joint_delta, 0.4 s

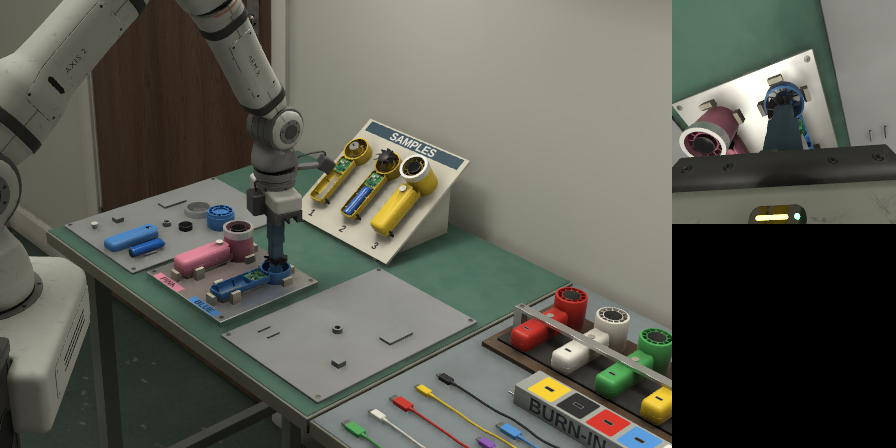R joints 47 45 108 0 27 16, 408 -377 60, 1 0 -100, -90 -44 -1, 0. Torso joints 550. Base. Camera -1230 -451 942, 89 -1 -45, 0 -100 2

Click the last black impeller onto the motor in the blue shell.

R479465520499518512531 B500500500
